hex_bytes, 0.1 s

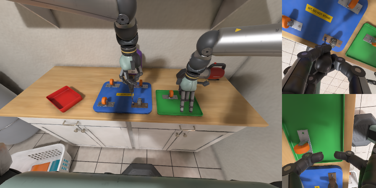R 237 421 364, -1 100 0, -5 0 -100, 20, tips 0 -20 129, 23 100 132, 0 18 131, -23 101 131. L -42 309 380, 3 100 5, 95 -4 30, 24, tips 0 10 144, 23 -3 147, 0 -31 146, -23 10 141. Base. Camera 542, 0 74 68, 100 0 0

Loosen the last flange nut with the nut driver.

800800800800800800D7980080080080080080080080080080080080081A80180481A8185BFEE1800800800800800800800800800800800800800800800
